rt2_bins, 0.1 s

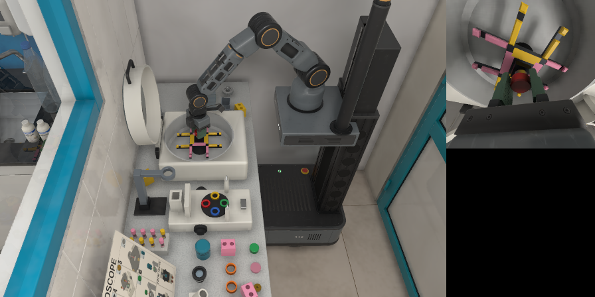R 516 161 133, 1 1 -100, -58 82 0, 32. Base. Camera 417 1229 1228, 0 -67 -75, -100 0 0

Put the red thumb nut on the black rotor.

0 128 128 128 128 128 128 135 128 128 128
